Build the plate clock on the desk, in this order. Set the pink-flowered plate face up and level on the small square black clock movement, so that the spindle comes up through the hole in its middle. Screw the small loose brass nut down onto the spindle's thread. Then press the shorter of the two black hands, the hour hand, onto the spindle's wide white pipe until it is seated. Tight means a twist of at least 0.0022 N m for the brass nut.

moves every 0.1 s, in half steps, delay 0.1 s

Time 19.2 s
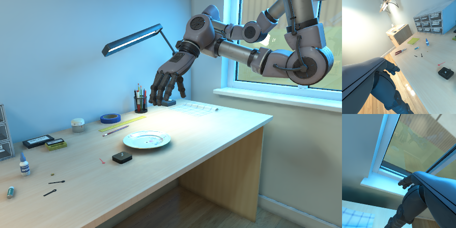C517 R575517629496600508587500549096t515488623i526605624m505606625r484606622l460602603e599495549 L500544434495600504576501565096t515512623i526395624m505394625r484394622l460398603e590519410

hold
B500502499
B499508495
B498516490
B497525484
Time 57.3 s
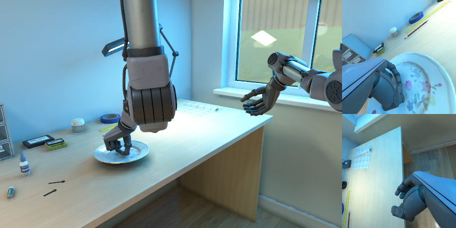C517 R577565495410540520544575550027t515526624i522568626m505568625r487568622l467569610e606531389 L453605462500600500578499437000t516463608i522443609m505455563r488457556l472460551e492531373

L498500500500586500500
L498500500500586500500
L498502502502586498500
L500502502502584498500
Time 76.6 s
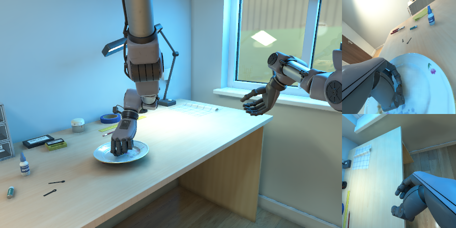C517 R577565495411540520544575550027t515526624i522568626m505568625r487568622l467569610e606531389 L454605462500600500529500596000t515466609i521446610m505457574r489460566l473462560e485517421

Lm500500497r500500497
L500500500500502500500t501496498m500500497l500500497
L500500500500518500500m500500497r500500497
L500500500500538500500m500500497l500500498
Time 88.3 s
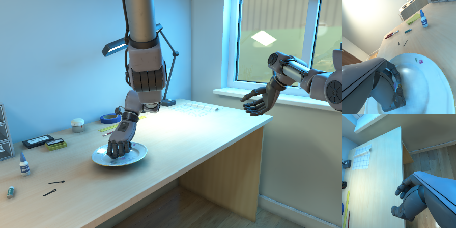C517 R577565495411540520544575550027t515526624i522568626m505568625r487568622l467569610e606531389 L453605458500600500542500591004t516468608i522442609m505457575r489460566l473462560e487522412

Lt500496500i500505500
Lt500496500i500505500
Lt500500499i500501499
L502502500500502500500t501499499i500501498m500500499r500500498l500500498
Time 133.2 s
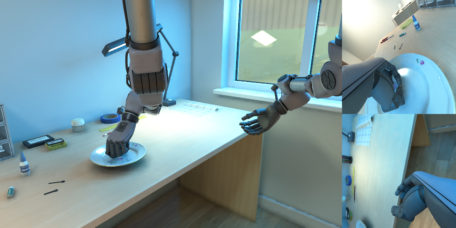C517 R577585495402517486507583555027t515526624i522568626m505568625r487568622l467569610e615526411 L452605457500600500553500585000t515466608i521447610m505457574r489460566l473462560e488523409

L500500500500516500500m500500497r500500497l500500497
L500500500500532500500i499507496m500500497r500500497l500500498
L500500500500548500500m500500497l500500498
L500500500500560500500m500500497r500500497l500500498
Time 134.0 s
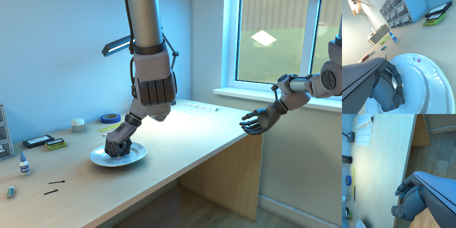C517 R577585495402517486507583555027t515526624i522568626m505568625r487568622l467569610e615526411 L452605458501600499590500544000t515466608i521446610m505456566r488459558l473462554e493528395

L500500502m500499497r500499498l500499498
hold
hold
L500500500500516500500r500499499l500499499
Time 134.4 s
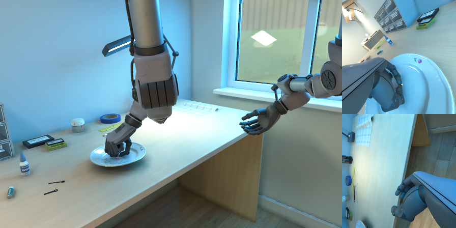C517 R577585495402517486507583555027t515526624i522568626m505568625r487568622l467569610e615526411 L452605458500600499593500538000t515465608i521446610m505456563r488458556l473461552e494529393

L500500502500534500500
L500502500500552500500
L500502502502564500500
L500500502502570498500
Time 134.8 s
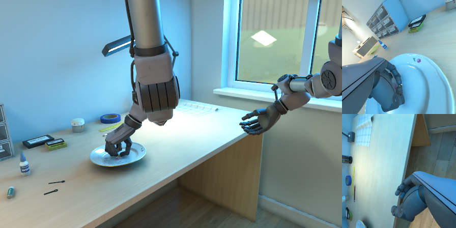C517 R577585495402517486507583555027t515526624i522568626m505568625r487568622l467569610e615526411 L452605458500600499598500517000t515466608i521446610m505455563r488457555l472460551e494530388

L500500500500570500500
L500500502500572500500
L500500502500572500500
L500500504502570500500
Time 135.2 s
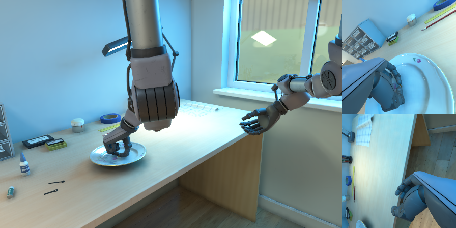C517 R577585495402517486507583555027t515526624i522568626m505568625r487568622l467569610e615526411 L452605458500600499594500467000t515466608i521446610m505455563r488457555l472460551e494531375

L500500504502570500500
L500500502500570498500
L500500502500570498500
L501500504500570500500
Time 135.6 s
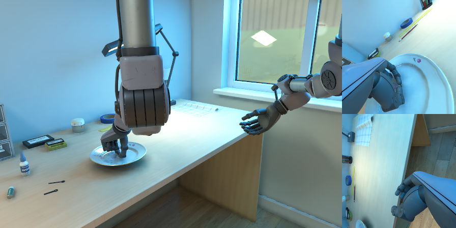C517 R577585495402517486507583555027t515526624i522568626m505568625r487568622l467569610e615526411 L452605459500600499566500425000t515466608i521446610m505455563r488457555l472460551e488531367

L501500504502572500500
L501500504500570498500
L500500504500570498500
L501500504500570498500
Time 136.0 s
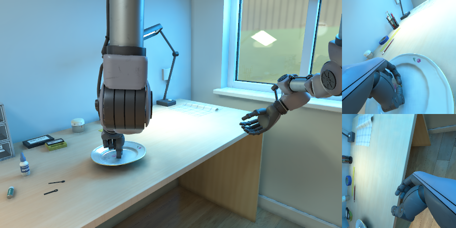C517 R577585495402517486507583555027t515526624i522568626m505568625r487568622l467569610e615526411 L452605460499600500521500402000t515466609i521446610m505455563r488457555l472460551e480531363

L501500504500570498500
L504500502498572498500
L504500502498570498500
L504500502498570498500
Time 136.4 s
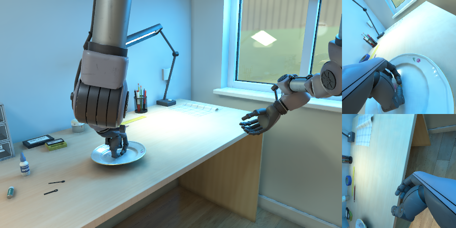C517 R577585495402517486507583555027t515526624i522568626m505568625r487568622l467569610e615526411 L452605461499600500471500404000t515466609i521446610m505455563r488457555l472460551e468529366

L503500504500572498500
L503500504500572498500
L504502502498572498500
L502502500498572498500
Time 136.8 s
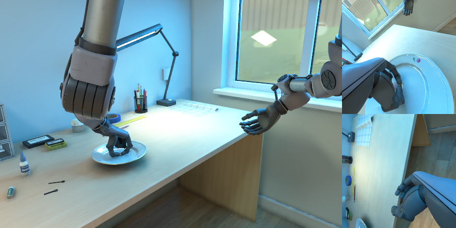C517 R577585495402517486507583555027t515526624i522568626m505568625r487568622l467569610e615526411 L453605461499600501428500431000t515466609i521446610m505455563r488457555l472460551e460527376

L504500500498572500500
L504500500498572500500
L506502501496570500500
L504502502496572500500
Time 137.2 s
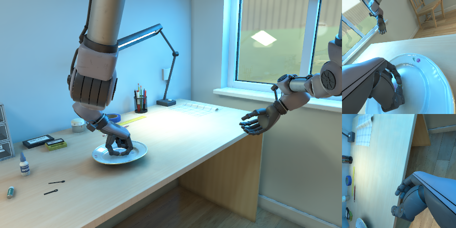C517 R577585495402517486507583555027t515526624i522568626m505568625r487568622l467569610e615526411 L453605462499600501403500475000t515466608i521446610m505455563r488457555l472460551e459525391

L504500500498572500500
L504500499498572500500
L506502499496568500500
L504500499496562500500
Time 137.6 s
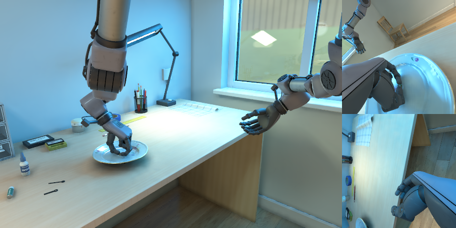C517 R577585495402517486507583555027t515526624i522568626m505568625r487568622l467569610e615526411 L454605462500600501403499526000t515466608i521446610m505455563r488457555l472460551e463520408

L504500499498550500500
L504500499498530500500
hold
hold
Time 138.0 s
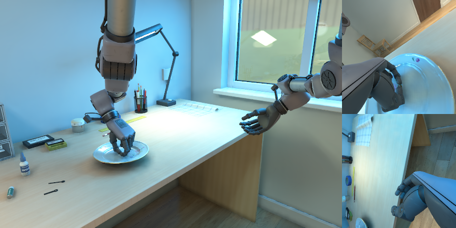C517 R577585495402517486507583555027t515526624i522568626m505568625r487568622l467569610e615526411 L454605462500600500419500558000t515466608i521447609m505455563r488457555l472460551e467515420

hold
Lt501494498i500505498
Lt500498499i500502499
Lt500501500i500499500
hold
Lt500501500i500498500
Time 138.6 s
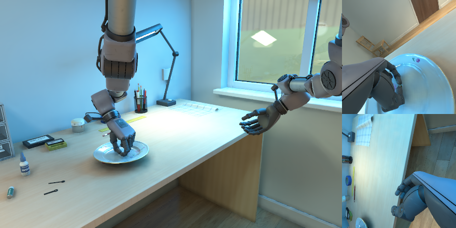C517 R577585495402517486507583555027t515526624i522568626m505568625r487568622l467569610e615526411 L454605462500600500419500558000t515466608i521446610m505455563r488457555l472460551e467515420

Lt500502500i500498500
Lt500504500i500497500
Lt500508500i501492500m500501503r500501503l500501502
Lt500506500i501492500m500501507r500503506l500501504
Lm500502507r500502507l500501504
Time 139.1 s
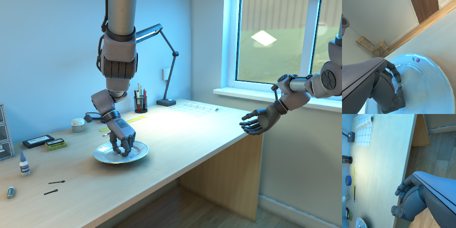C517 R577585495402517486507583555027t515526624i522568626m505568625r487568622l467569610e615526411 L455605462500600500419500559009t515472608i522440610m505456565r488458557l473461552e467515420

Lt500499500m500500506r500501506l500501505
Lm500500505r500500505l500501505
L500498500t500498500
L500492500
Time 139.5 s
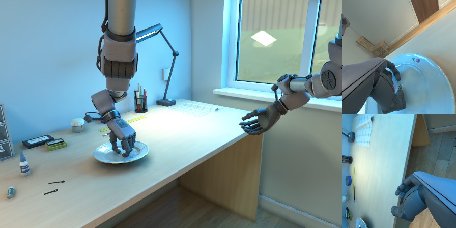C517 R577585495402517486507583555027t515526624i522568626m505568625r487568622l467569610e615526411 L455605462500600500419500559011t515473608i522436610m505457573r489460565l473462558e467515420

L498486498
L498478498
L500472498
L500480500
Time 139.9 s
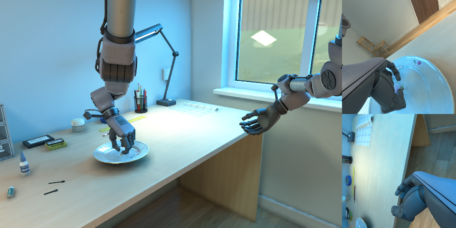C517 R577585495402517486507583555027t515526624i522568626m505568625r487568622l467569610e615526411 L454602462500600500419500559010t515472608i522436610m505457574r489460566l473462559e467517417

hold
L500500500
hold
L500496500t500499500
L497480496
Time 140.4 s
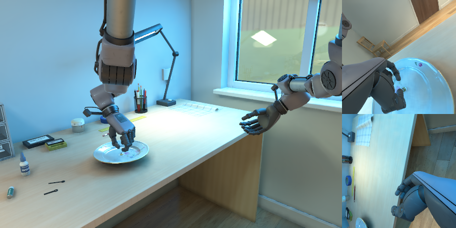C517 R577585495402517486507583555027t515526624i522568626m505568625r487568622l467569610e615526411 L454600462500600500419500559010t515472608i522436610m505457574r489460566l473462559e467518415

L490464487
L470462464
L453466444
L441478426
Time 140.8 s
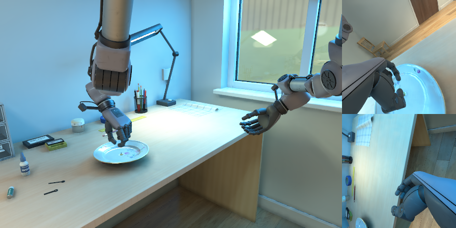C517 R577585495402517486507583555027t515526624i522568626m505568625r487568622l467569610e615526411 L451593457500600500419500559009t515471608i522436610m505457574r489460566l473462559e465521408

L435490420
L434498417
L432498417
L431500419500504500500
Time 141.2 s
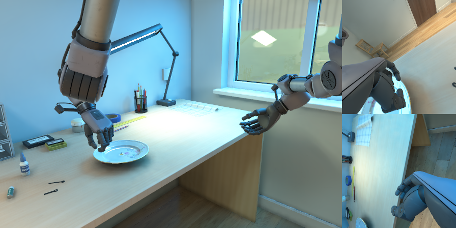C517 R577585495402517486507583555027t515526624i522568626m505568625r487568622l467569610e615526411 L437591441500600500419500558009t515471608i522436610m505457574r489460566l473462559e453523391

L433502421500506500500
L435504421500508500500
L437506422500508500500
L446514433500508500500
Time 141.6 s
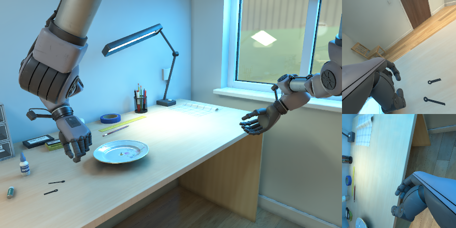C517 R577585495402517486507583555027t515526624i522568626m505568625r487568622l467569610e615526411 L423591424500600500422500562009t515471608i522436610m505457574r489460566l473462559e441518376

L458524448500510500500
L474538469500512500500
L484548480498512500500
L491548489500510500500
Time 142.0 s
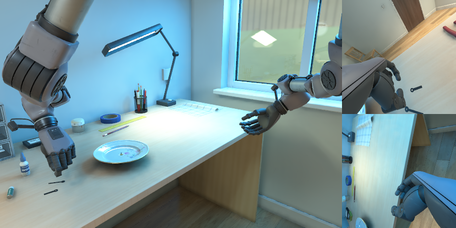C517 R577585495402517486507583555027t515526624i522568626m505568625r487568622l467569610e615526411 L415597414500600500426500568009t515471608i522436610m505457574r489460566l473462559e437516371

L495538493500508502500
L497522496500506502500
L500508498
hold
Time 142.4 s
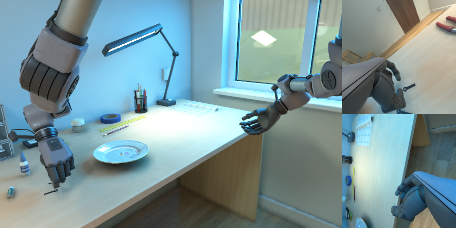C517 R577585495402517486507583555027t515526624i522568626m505568625r487568622l467569610e615526411 L414604412500600500430500571009t515471608i522436610m505457574r489460566l473462559e441518377

L500500500
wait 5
L500510500
L500518500
L500522502
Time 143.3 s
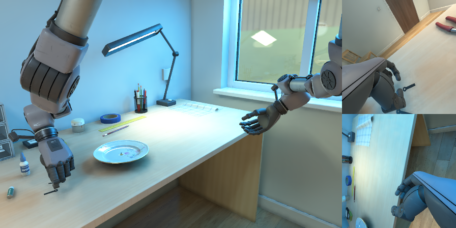C517 R577585495402517486507583555027t515526624i522568626m505568625r487568622l467569610e615526411 L414605412500600500430500571009t515471608i522436610m505457574r489460566l473462559e442519377

L500520500
L500514500
L500510500
L500508500
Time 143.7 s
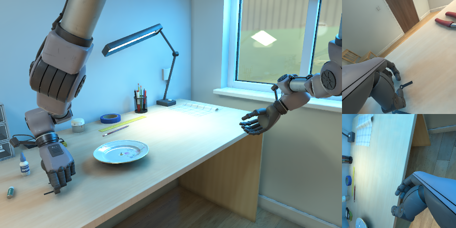C517 R577585495402517486507583555027t515526624i522568626m505568625r487568622l467569610e615526411 L414609412500600500430500571009t515471608i522436610m505457574r489460566l473462559e443519381

L500506500
hold
hold
hold
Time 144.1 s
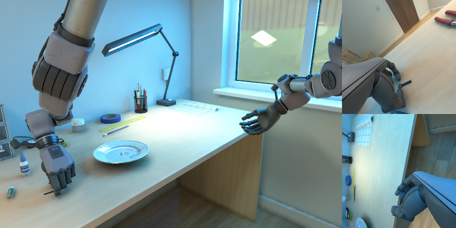C517 R577585495402517486507583555027t515526624i522568626m505568625r487568622l467569610e615526411 L414610412500600500430500572009t515471608i522436610m505457574r489460566l473462559e444520383

L500502500
hold
L500502502
L500504500
L500506500
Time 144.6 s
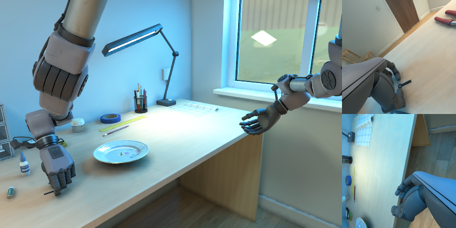C517 R577585495402517486507583555027t515526624i522568626m505568625r487568622l467569610e615526411 L414610412500600500430500571009t515470608i522436609m505457574r489460566l473462559e444520383

L500500500i500501500
Li500501501
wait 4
Lt501498500i500502500
Lt500496500i499505500
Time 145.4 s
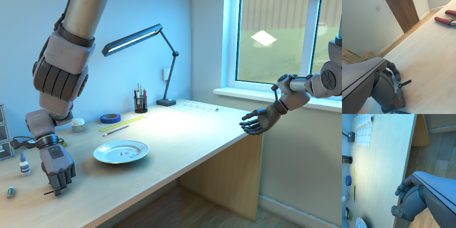C517 R577585495402517486507583555027t515526624i522568626m505568625r487568622l467569610e615526411 L414610412500600500430500571009t515470608i522437610m505457574r489460566l473462559e444520383

Lt500496500
Lt500496500i500505500
Li499505500
Lt500498500i499505500
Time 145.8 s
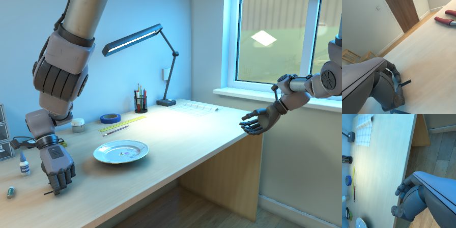C517 R577585495402517486507583555027t515526624i522568626m505568625r487568622l467569610e615526411 L414610412500600500430500571001t515466608i522443609m505457574r489460566l473462559e444520383

L502502500t500497500i500505500
Lt500499499i500502499
Lt501497498i500503497m500500497r500500497l500500498
L502502500
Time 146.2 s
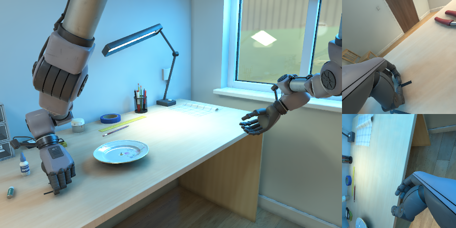C517 R577585495402517486507583555027t515526624i522568626m505568625r487568622l467569610e615526411 L414610412500600500430500571000t515466609i522445610m505457574r489460566l473462559e444520383

L500500500t501495498i500505498m500500497r500500497l500500497
Lm500500497r500500497
hold
L500502500m500500497r500500497l500500498
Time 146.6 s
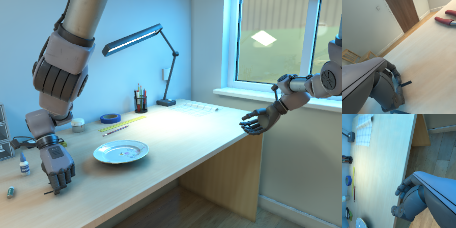C517 R577585495402517486507583555027t515526624i522568626m505568625r487568622l467569610e615526411 L414610412500600500430500571000t515466608i522445610m505457569r489460561l473462556e444520383

hold
Lm500500497r500499498l500500498
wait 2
Lm500499499r500499499l500499499
L500496500
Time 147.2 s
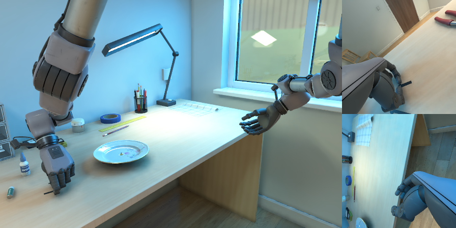C517 R577585495402517486507583555027t515526624i522568626m505568625r487568622l467569610e615526411 L414610412500600500430500571000t515466608i522445610m505457565r488459558l473462554e444520383

L502480502
L503460504
L510440513l500499499
L521430525
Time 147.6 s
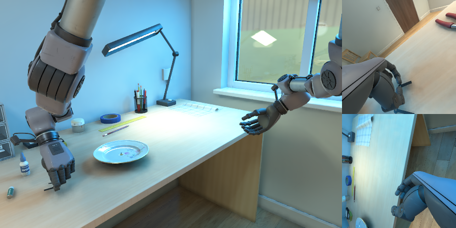C517 R577585495402517486507583555027t515526624i522568626m505568625r487568622l467569610e615526411 L414606413500600500430500571000t515466608i522445610m505456565r488458558l473461553e442519379

L541444547
L556468567
L569486581
L568494583
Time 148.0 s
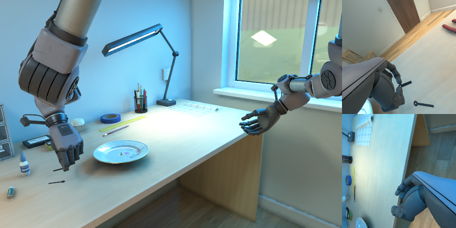C517 R577585495402517486507583555027t515526624i522568626m505568625r487568622l467569610e615526411 L422595422500600500430500572000t515466608i522445610m505456565r488458558l472461552e443520377

L567498581
L567500581
L567502581
L569502581
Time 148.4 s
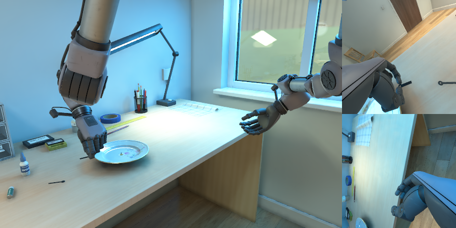C517 R577585495402517486507583555027t515526624i522568626m505568625r487568622l467569610e615526411 L436594439500600500430500572000t515466608i522445610m505456565r488458558l472461552e454523391

L565504577
L560506570
L547510558
L535514543
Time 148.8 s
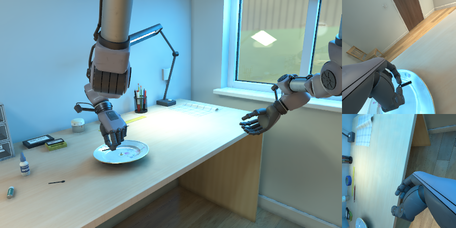C517 R577585495402517486507583555027t515526624i522568626m505568625r487568622l467569610e615526411 L449595455500600500430500572000t515466608i522445610m505456565r488458558l472461552e466522407

L525522529
L516526518
L507518509
hold
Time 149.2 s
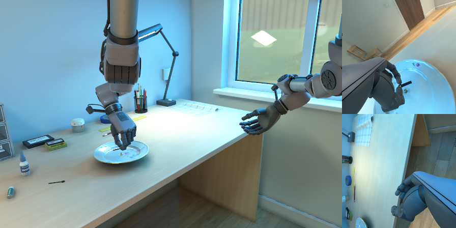C517 R577585495402517486507583555027t515526624i522568626m505568625r487568622l467569610e615526411 L455599462500600499430501572000t515466608i522445610m505456565r488458558l472461552e470518417

L500502500
hold
hold
hold
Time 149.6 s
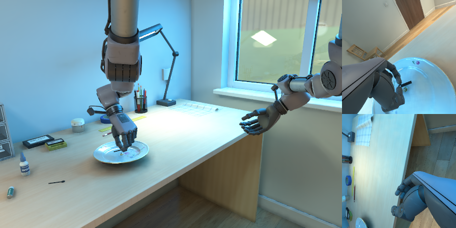C517 R577585495402517486507583555027t515526624i522568626m505568625r487568622l467569610e615526411 L456600462500600500430500572000t515466608i522445610m505456565r488458558l472461552e470517418

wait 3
L498500500
L494504499
L494508499
L494508499
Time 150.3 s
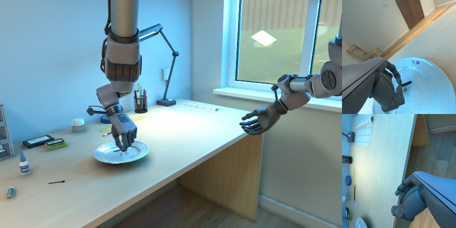C517 R577585495402517486507583555027t515526624i522568626m505568625r487568622l467569610e615526411 L455601462500600500430500572000t515466608i522445610m505456565r488458558l472461552e470517419

L498508500
L498510500
L500510500t501495499i499505497
L500508500
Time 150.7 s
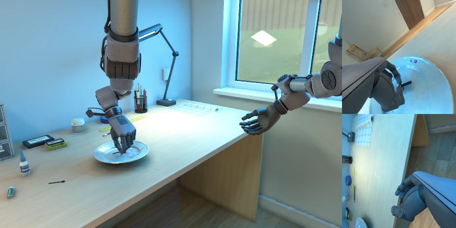C517 R577585495402517486507583555027t515526624i522568626m505568625r487568622l467569610e615526411 L454602462500600500430500572000t515466608i522445610m505456565r488458558l472461552e469515421

L502508500
L500506500
L500504500
L500500500
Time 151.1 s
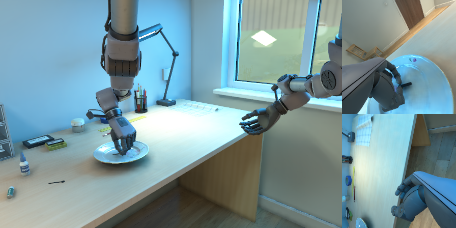C517 R577585495402517486507583555027t515526624i522568626m505568625r487568622l467569610e615526411 L454604462500600500430500572000t515466609i522445610m505456565r488458558l472461552e470514422

hold
hold
hold
hold
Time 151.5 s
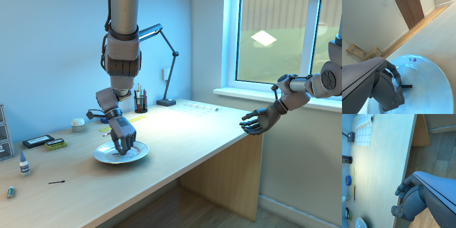C517 R577585495402517486507583555027t515526624i522568626m505568625r487568622l467569610e615526411 L454604462500600500430500572000t515465609i522446610m505456565r488458558l472461552e470514422

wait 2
L500502500
L500504500
L500506500
hold
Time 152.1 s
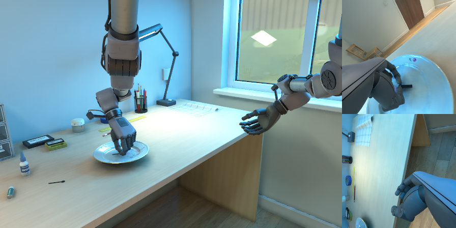C517 R577585495402517486507583555027t515526624i522568626m505568625r487568622l467569610e615526411 L454604462500600500430500572000t515465609i522446610m505456565r488458558l472461552e470514423

hold
hold
L500500498t501497499i500504498
Lt500499499i500501499
